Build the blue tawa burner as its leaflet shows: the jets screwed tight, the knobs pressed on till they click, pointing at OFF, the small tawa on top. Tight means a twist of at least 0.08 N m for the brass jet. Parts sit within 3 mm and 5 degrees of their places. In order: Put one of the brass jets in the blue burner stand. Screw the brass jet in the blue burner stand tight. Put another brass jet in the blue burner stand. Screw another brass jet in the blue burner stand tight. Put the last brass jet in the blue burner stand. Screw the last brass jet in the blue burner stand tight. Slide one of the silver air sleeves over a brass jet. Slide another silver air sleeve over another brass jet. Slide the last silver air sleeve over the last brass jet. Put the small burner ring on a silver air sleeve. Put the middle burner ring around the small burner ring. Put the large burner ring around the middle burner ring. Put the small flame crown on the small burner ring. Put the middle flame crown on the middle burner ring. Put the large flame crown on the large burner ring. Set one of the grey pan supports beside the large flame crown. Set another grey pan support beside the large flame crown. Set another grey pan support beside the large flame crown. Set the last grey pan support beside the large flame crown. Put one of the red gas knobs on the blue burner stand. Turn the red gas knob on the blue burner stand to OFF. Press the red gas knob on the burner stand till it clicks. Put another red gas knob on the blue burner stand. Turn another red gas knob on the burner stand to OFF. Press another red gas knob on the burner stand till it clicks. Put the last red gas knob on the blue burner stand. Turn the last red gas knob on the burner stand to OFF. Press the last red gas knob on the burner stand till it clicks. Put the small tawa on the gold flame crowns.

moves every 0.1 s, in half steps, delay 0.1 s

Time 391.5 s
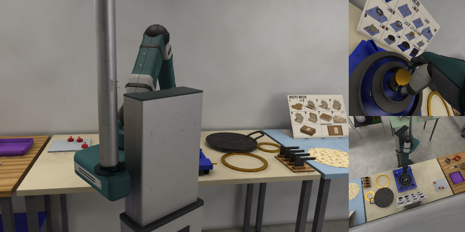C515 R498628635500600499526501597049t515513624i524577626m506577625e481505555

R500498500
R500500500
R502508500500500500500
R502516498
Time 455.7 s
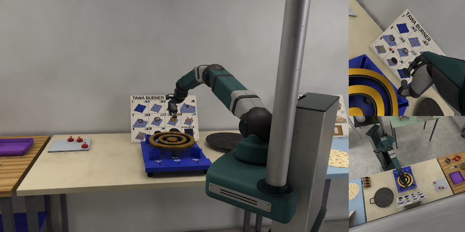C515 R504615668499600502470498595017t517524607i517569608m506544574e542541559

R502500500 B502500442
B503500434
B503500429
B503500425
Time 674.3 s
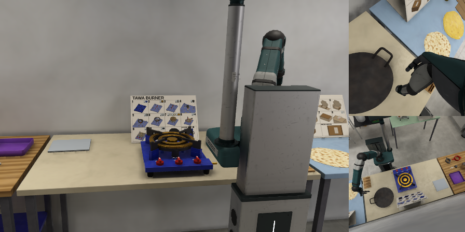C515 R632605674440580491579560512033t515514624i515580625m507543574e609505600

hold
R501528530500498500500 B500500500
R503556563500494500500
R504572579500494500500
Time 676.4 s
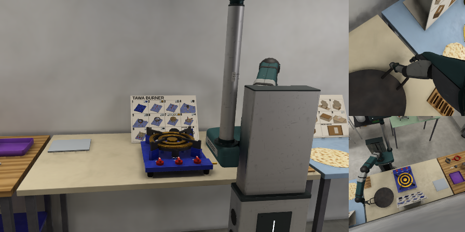C515 R634630701441580486578560518036t571559606i521626612m503595627e614537623

Rt484532477i504509492
Rt492511492i502502498
Rt498502499i499485508m500492505
Rt502497502i498461511m500468512
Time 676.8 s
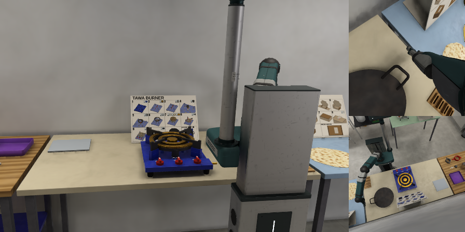C515 R634630701441580486578560518026t560602575i526638602m504647608e614537623

Rt501497504i497450503m500448507
Rt502497502i498461494m500451497
Rt504497501i499482494m500472493
Rt503497502i500493496
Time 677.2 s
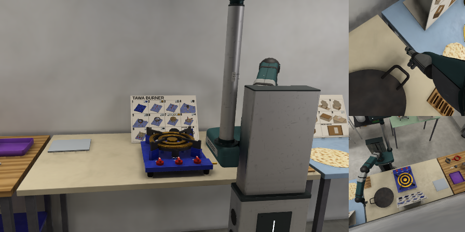C515 R634630701441580486578560518000t562598578i523583606m505588614e614537623

Rt502497502m500496497
hold
R500514500m500498499
R500542500
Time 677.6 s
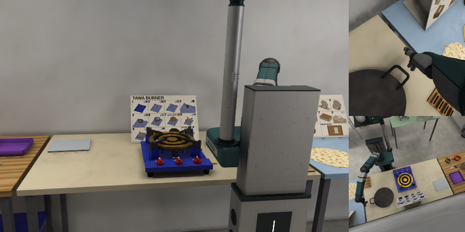C515 R634631701441580486578560518000t564596580i523580605m505584611e614538623

R500562500
R500568500
R490558497
R475542493
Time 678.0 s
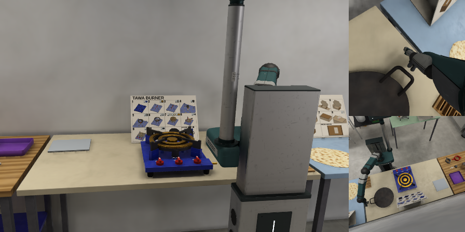C515 R634645701441580486578560518000t564595580i523580605m505584611e615545625

R465524490
R465510490
R475502493
hold
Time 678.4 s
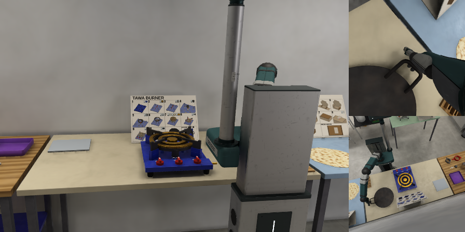C515 R627648699441580486578560518000t564595580i523580605m505584611e612543626

R498500500
hold
hold
Ri499487493m500486492
hold
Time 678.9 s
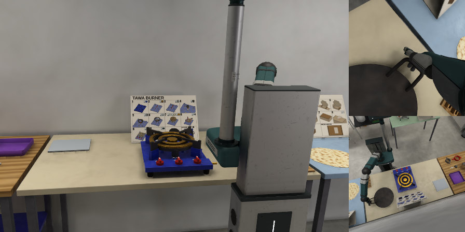C515 R626648699441580486578560518000t564595580i523580604m505583611e612543625

Ri500488492m500487492
Ri500495497m500489490
Ri500501502m500490490
Ri500503503m500491489
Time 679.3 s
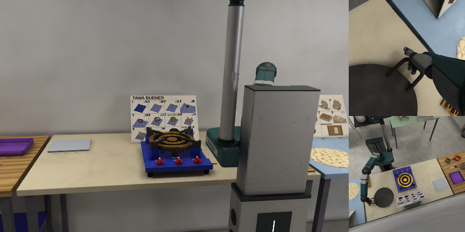C515 R626648699441580486578560518000t564595580i522567597m505563596e612543626

Rm500493489
Rt499501500i500497498m501498498
Rt498501499i500495497m500498497
R498488500t496502499i500494496m499497496
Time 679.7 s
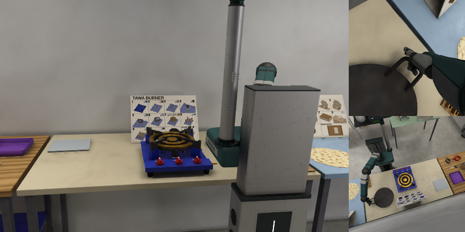C515 R626648699441580486578560518000t564596580i523567598m506559590e612543626

R496476496t496502499i500494495
R492458495t495502499i500494494m500496494
R489442493t495502499i499494494m500497494
R483430492t496502499i499495495m500497494
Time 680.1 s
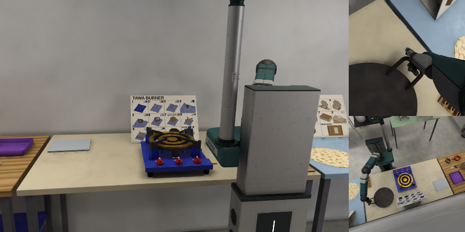C515 R625641698441580486578560518000t558599579i522560591m505556584e610537624

R477426491t497501499i500496495m500498494
R469428491i500496495m500498495
R465430492i500496495m500498495
R463430492i500497495m500498495
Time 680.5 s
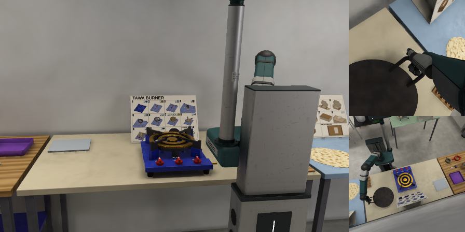C515 R620628697441580486578560518000t555600578i522556587m505554579e607529620

R461432490i500497495m500499495
R459434490i500497495m500499495
R459436490i500497495m500499495
R453438489i500498495m500499495
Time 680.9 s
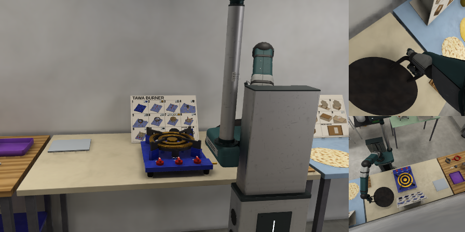C515 R611615695441580486578560518000t554600578i522553581m505553574e602519615

R451440487i500498495m500500495
R447442486i500498495m500500495
R447446486i500498495m500500495
R443448486i500499495m500500496
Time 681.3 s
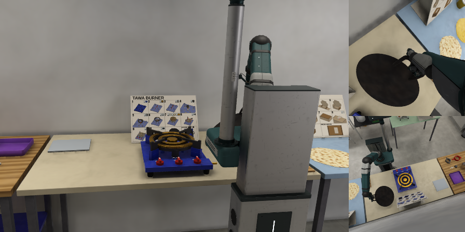C515 R599602692441580486578560518000t554600578i522551575m505553568e595510609

R441452484i500499495m500500495
R437456483i500499495
R435458483i500499495m500500495
R435462485i500500495
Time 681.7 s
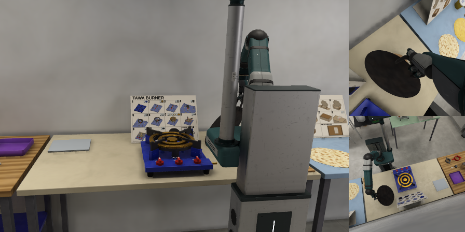C515 R588594689441580487578560518000t555600578i522551570m505552566e591505604

R433466485i500500496m500501495
R431468483i501500496m500501495
R431472483t503499501i501500496m500501495
R429476482t505498502i500500496m500501495
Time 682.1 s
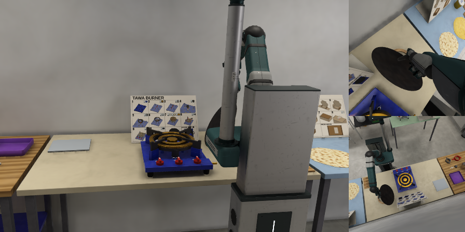C515 R572586686441580487578560518000t555599577i523551565m505550563e584501599

R429478482t507497502i500501496m500501495
R429482482t507497502i500501496m500501495
R427484482
R437476483i500501496m500501495
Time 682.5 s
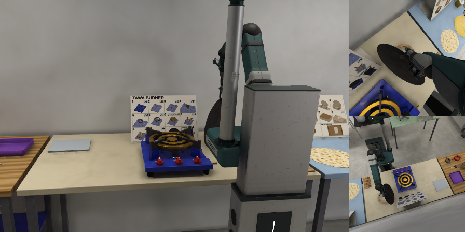C515 R558582683441580487578560518000t563597579i523551563m505548560e580499596

R457460487i500501496
R479444494
R496436498
R504446498i500501496m500502495
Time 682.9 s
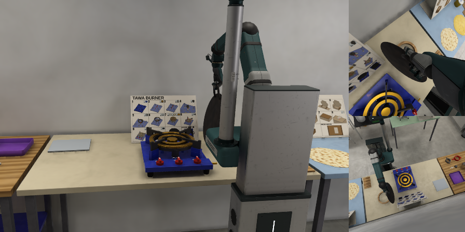C515 R550575681441580486578560518000t565596579i523550562m505548559e577498593

R506468501
Rm500502495
Ri501501496
hold
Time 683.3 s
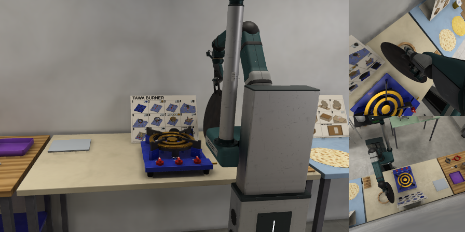C515 R550571681441580486578560518000t565596579i523550561m505547558e577497593

R502484498
R502478498i500501496m500502495
R502468496
R502458496
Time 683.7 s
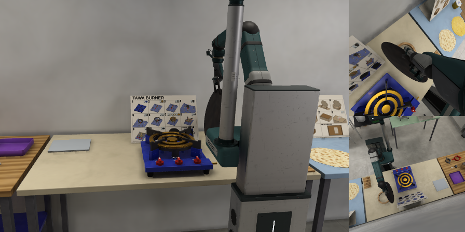C515 R550570681441580486578560518000t565596579i523549560m505547557e577497593

R500448496i500501496
R497442494m500502495
R491438489
R484436484i500501496
